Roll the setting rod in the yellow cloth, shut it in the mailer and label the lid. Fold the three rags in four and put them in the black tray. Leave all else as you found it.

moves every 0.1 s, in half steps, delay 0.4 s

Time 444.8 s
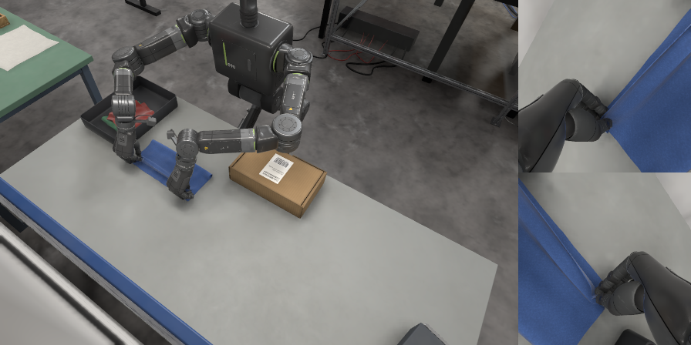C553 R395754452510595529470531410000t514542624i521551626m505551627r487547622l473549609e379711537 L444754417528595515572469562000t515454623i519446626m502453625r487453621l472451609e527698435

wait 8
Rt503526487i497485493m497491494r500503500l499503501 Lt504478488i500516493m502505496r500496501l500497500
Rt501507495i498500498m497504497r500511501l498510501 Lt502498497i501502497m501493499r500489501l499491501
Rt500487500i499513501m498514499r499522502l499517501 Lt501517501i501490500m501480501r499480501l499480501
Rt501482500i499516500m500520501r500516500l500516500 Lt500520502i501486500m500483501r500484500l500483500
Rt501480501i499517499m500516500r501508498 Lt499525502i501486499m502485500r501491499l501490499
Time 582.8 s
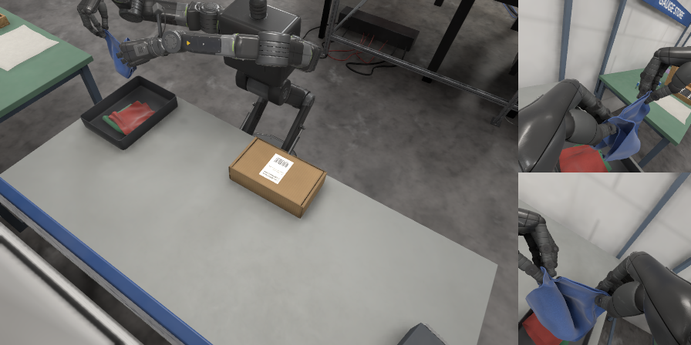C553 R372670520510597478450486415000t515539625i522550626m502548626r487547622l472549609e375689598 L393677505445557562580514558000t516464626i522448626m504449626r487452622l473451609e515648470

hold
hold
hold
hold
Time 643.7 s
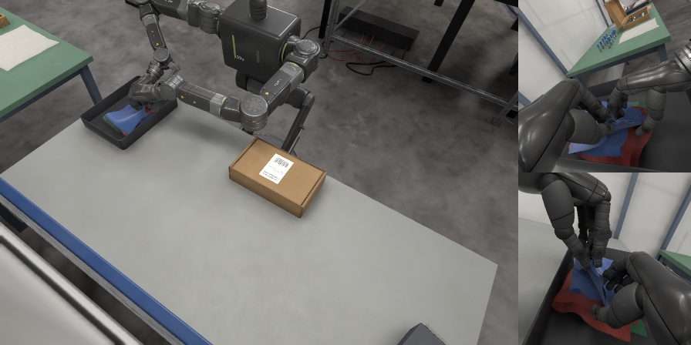C553 R387750516496580440428456446032t515523624i521571626m504570626r488571622l472573609e384696628 L392737509470592525593534487000t513462625i521449626m505448626r488453622l472451609e502705463

R492494509
R495496507
Re501496504
hold
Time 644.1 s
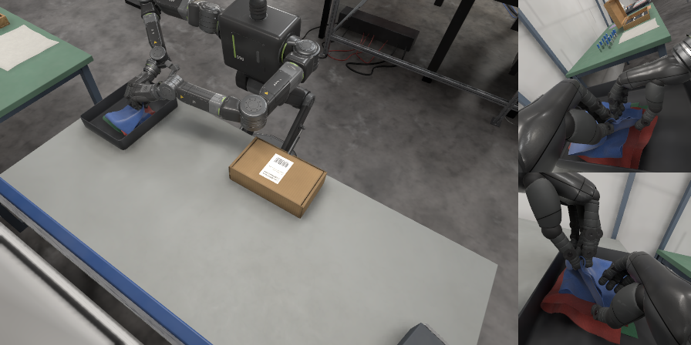C553 R384749518496580440428456446032t515523624i521571626m504570626r488571622l472573609e386697632 L391737509470592525593534487000t513462625i521449626m505448626r488453622l472451609e501705464

R503496500
hold
L501496502
Rt500502500i500497500m500497500r500498500l500498500 L501496502
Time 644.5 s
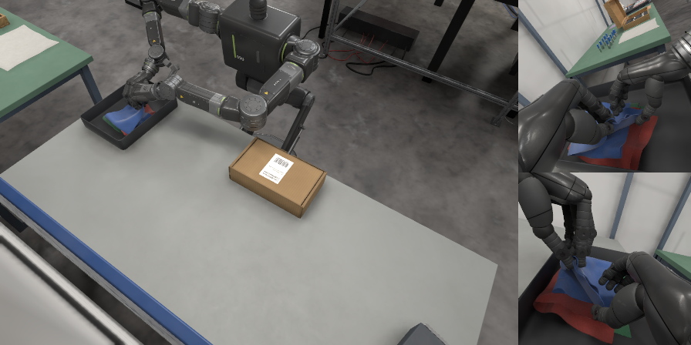C553 R382749519496580439428456447032t515523624i521571626m504570626r488571622l472573609e388697635 L391737509470592525593534487000t513462625i521449626m505448626r488453622l472451609e501705464

R500498503m500499500r500494500l500493500
R498496504t501510498i500493499m500497499r500493500l500493500
R495496507t500503500i500497500m500497500r500497500l501497500
R494496508t500506499i500495499m500497499r500496500l501496500
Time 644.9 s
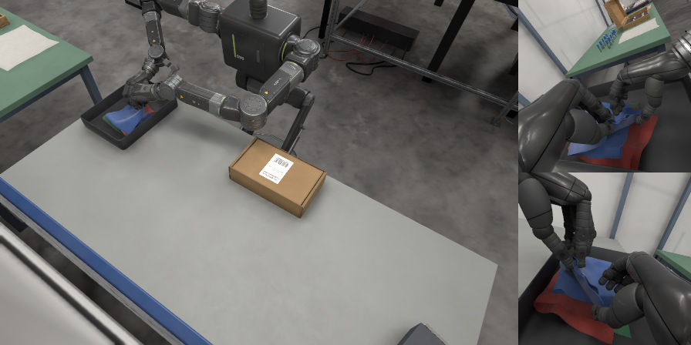C553 R382749519496580439428456447032t515523624i521571626m504570626r488571622l472573609e388697635 L391737509470592525593534487000t513462625i521449626m505448626r488453622l472451609e501705464

R494496508t500497501i500501500m500499500r500501500l500501500
R495496507t500499501i500501500m500499500
R498496504
hold
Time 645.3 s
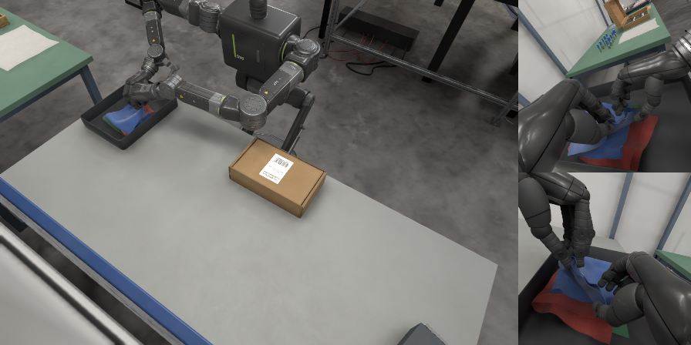C553 R382749520496579439428456446022t515529623i521565625m504567625r488565622l472567609e388697636 L391736509470592525593534487000t513462625i521449626m505448626r488453622l472451609e501705464

hold
hold
R502500499t500506500i500495500m500495500r500495500l500495500
R503502497t500507500
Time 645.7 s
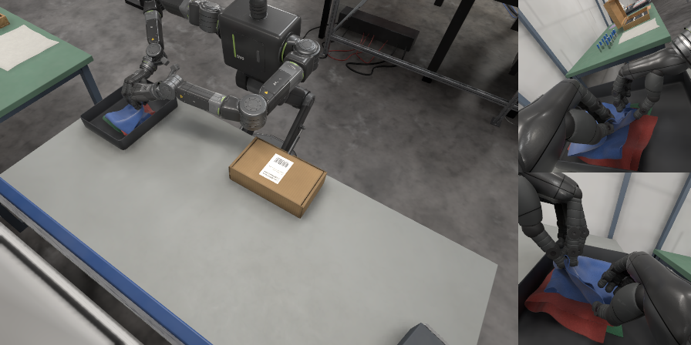C553 R380748521496580439428456447023t515528625i521565625m504565625r488565622l472567609e390698638 L391736509470592525593534487000t513462625i521449626m505448626r488453622l472451609e501705464

R503500497i500494500m500495500r500494500l500495500
Rt500506500i500494500m500495500r500494500l500495500
Rt500506500i500494500m500495500r500494500l500495500
Rt500506500i500494500m500495500r500494500l500495500
Rt500506500i500494500m500494500r500494500l501495500
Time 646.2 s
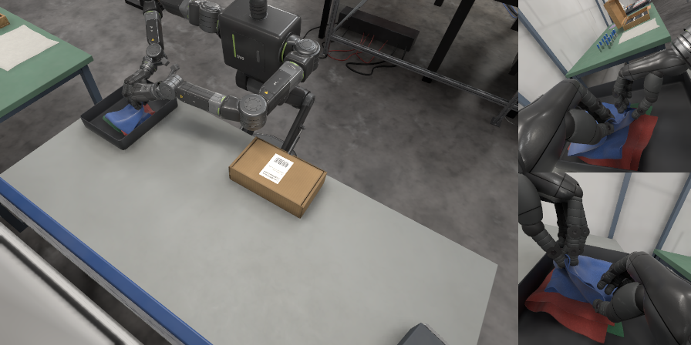C553 R380749521496579439428456446013t515533625i521561626m504561625r488561622l472563609e390697637 L391736509470592525593534487000t513462625i521449626m505448626r488453622l472451609e501705464

Rt500507500i500494500m500494500r500494500l501495500
Rt500507499i500493499m500494500r500494500l500495500
Rt500508499i500492498m500494500l500495500
Rt501518494i499487495m501494497l500495500
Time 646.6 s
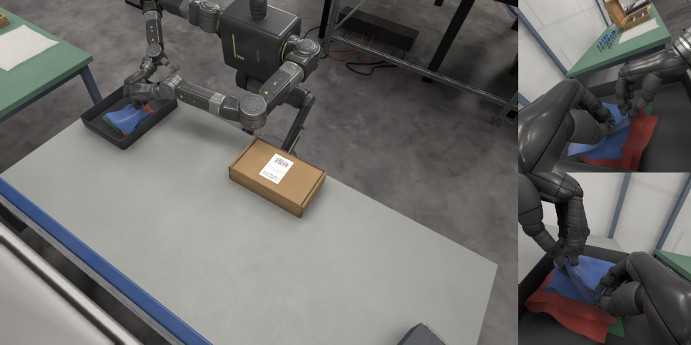C553 R380749521496580439428456447002t515539625i521555626m504555626r488554622l472558609e389697637 L391736509470592525593534487000t513462625i521449626m505448626r488453622l472451609e501705464

Rt502532488i498482493m501491495
Rt504542480i496477489m501488493
hold
Rt505539481
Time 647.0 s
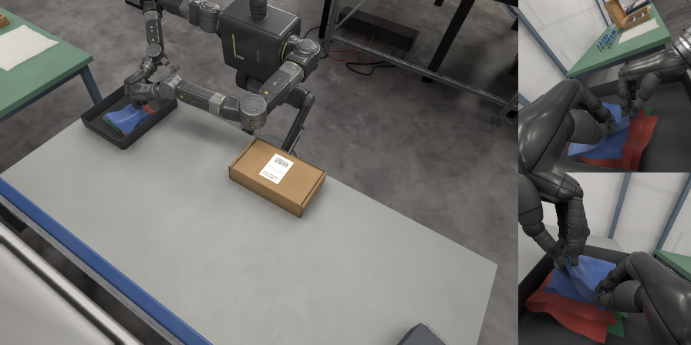C553 R380749521496580439428456447000t515538627i522553626m504551627r488548622l472552609e389697637 L391736509470592525593534487000t513462625i521449626m505448626r488453622l472451609e501705464

hold
Rm502493496
hold
R499492498 L502494499502498499500
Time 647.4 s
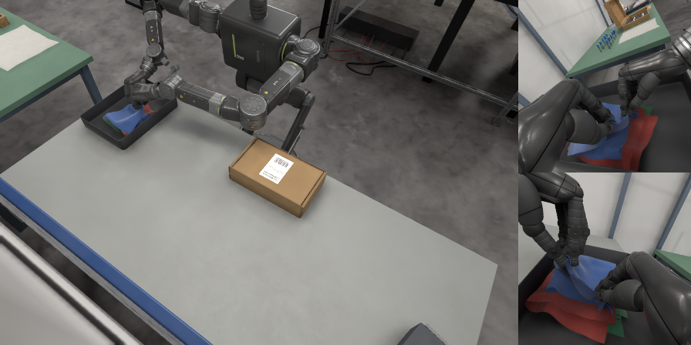C553 R380749521496580439428456447000t515545625i522554627m502546625r488547622l473549609e389697637 L391737509470592525593534487000t513462625i521449626m505448626r488453622l472451609e501705464

R496486495500498497500 L500490494505498496500
R494478492 L498484491510498494500
R491472492502496496500 L494480487514496491500
R488468489502496496500 L493480485512496490500
R487468488502496496500 L493480485512496490500e488480507
R487468485502496496500 L493482485512496490500e490476506
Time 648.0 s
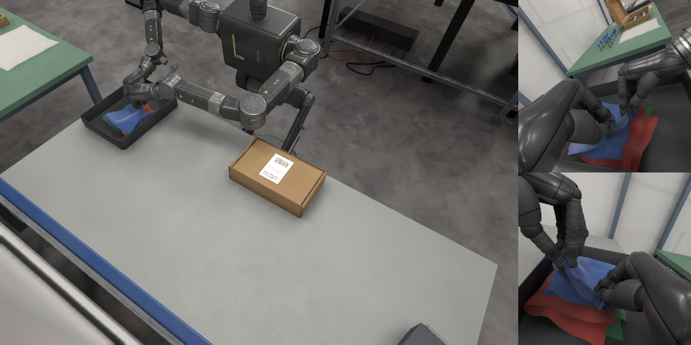C553 R379747520498580440428457446000t515546625i523553627m502546625r488547622l473549609e390697637 L391736509471592527594533488000t513462625i521449626m505448626r488453622l472451609e501705464

R487468485500496497500 L493482482510496494500e487478506
R487470485500496497500 L492484481509498492500e489486509
R486470483500496497500 L492484481508498494500e488486510
R485472482500498497500 L490486482508498494500e486486512
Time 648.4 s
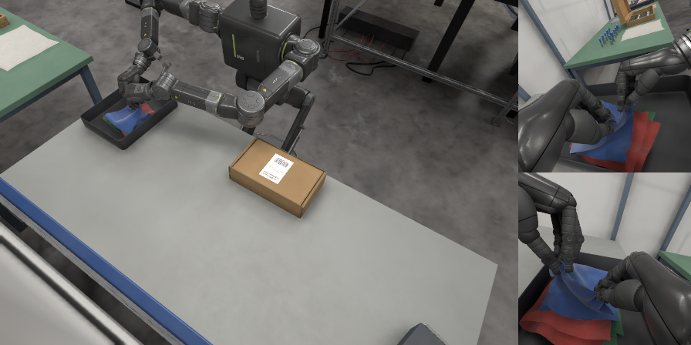C553 R377741518502580441428460443000t515546625i523553627m502546625r488547622l473549609e390697637 L389732506477591535596527494000t513462625i521449626m505448626r488453622l472451609e499703465

R485472482502498499500 L490486479509498495500e486490512
R485476482503498497500 L490486479509498495500e483490514
R486476480500498497500 L489488478506498495500e482488515
R485480479500498497500 L489490481506498495500e480488517
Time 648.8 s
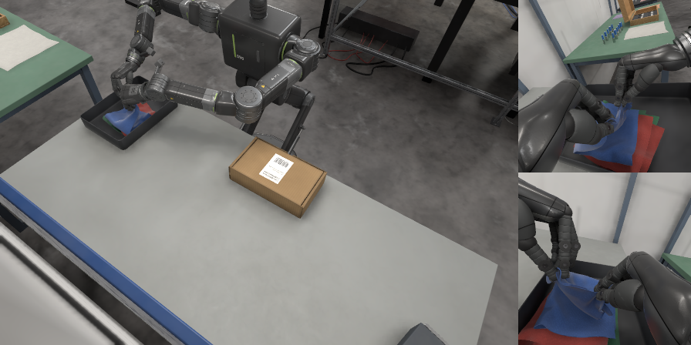C553 R373736514506581441429462441000t515546625i523553627m502546625r488547622l473549609e388696635 L387729502481589541598522497000t513462625i521449626m505448626r488453622l472451609e497699467

R482480479 L488490479505498496500e481490518
R484480477500498500500 L486488478505498496500e481494524
R485482476500498500500 L488492476505498496500e477496525
R486484478 L492496481505498496500t506464482e480496522
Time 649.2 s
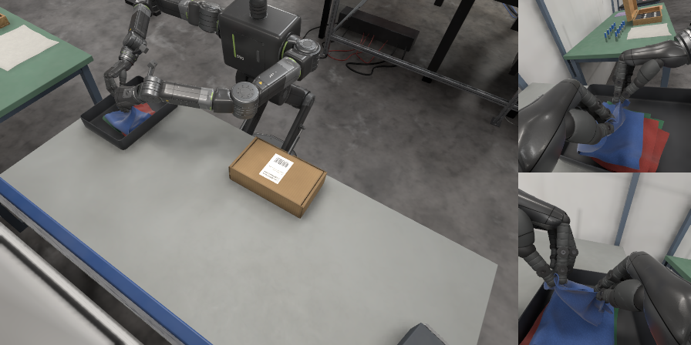C553 R370731510508581442429464440000t515546625i523553627m502546625r488547622l473549609e386694632 L384727498484588546598518500000t513462625i521449626m505448626r488453622l472451609e494697469

R489488483502500499500 L494496484e483494520
R494492492 L498494491e488494513
hold
L504498502500500500500
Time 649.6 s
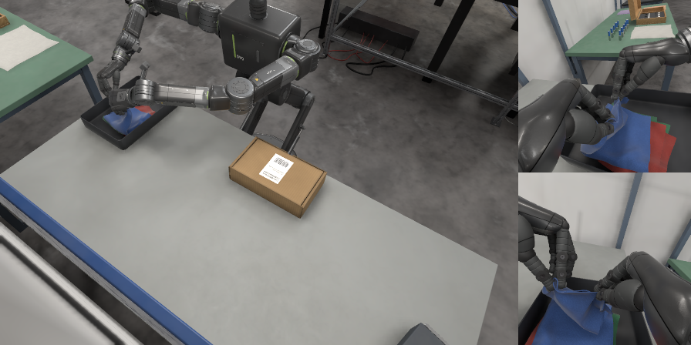C553 R366728505510581443430465438000t515546625i523553627m502546625r488547622l473549609e383693627 L381726494486586549599515501000t513462625i522449626m505448626r488453622l472451609e490695473

hold
hold
R502494499 L503496497501498502500
R500490497 L500494494
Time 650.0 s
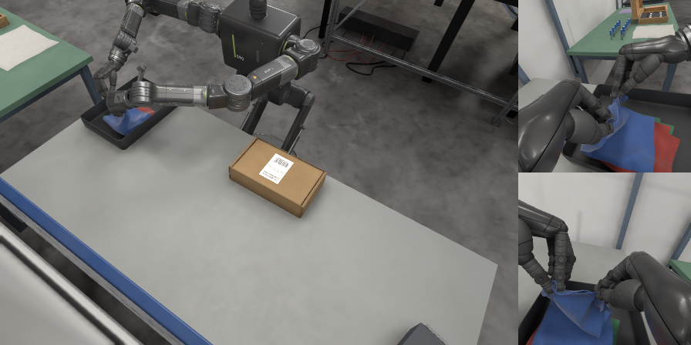C553 R365727503510582443430466438000t515546625i523553627m502546625r488547622l473549609e382692624 L380725492487586549599514502000t513462625i522449626m505448626r488453622l472451609e488694475

R498484491 L499490490501496504500
R495478488 L498488488500494506500
R493476485 L497488487501492507500
R491476484 L496488485501490507500
R492478481 L494490484502490506500
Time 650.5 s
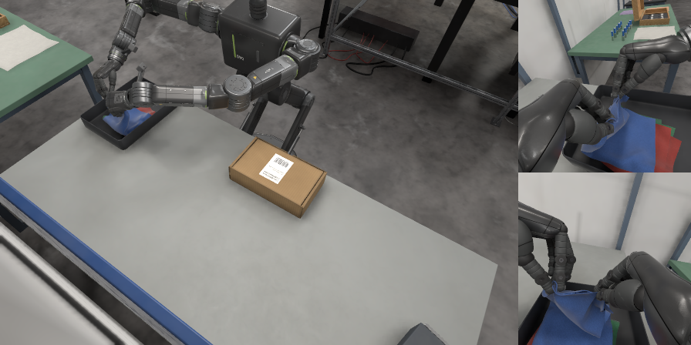C553 R364726503510582443429466438000t515547625i523553627m502546625r488547622l473549609e382691624 L379725491485585550599515503000t513462625i522449626m505448626r488453622l472451609e488695475

R490480482 L496492485501492507500
R490484482 L494494487501492507500
R490486482 L497496487501492504500
R490486479 L496496485501494504500
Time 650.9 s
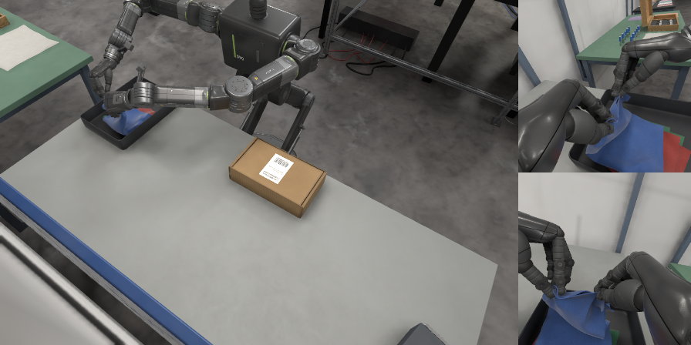C553 R362722499510582443429466438000t515547625i523553627m502546625r488547622l473549609e381690621 L378723488478584549598520509000t513462625i522449626m505448626r488453622l472451609e489695474

R488488479e496502480 L496496485500494506500
R489490481 L495496488500494506500
R491494486 L498498491
R496492493 L502498496501498502500
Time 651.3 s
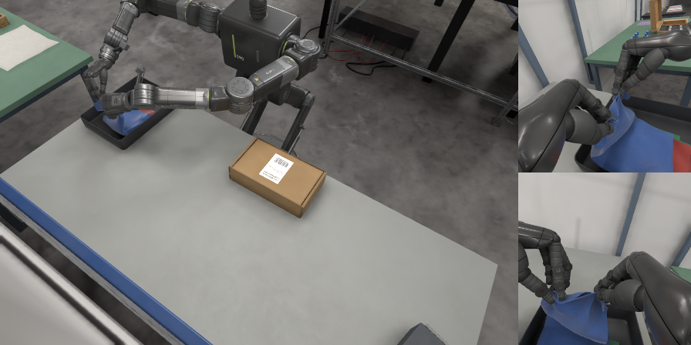C553 R360720495510582443429466438000t515547625i523553627m502546625r488547622l473549609e379688617 L376722485473583548596523515000t513462625i522449626m505448626r488453622l472451609e490695473

R500494497
hold
R501496502
hold
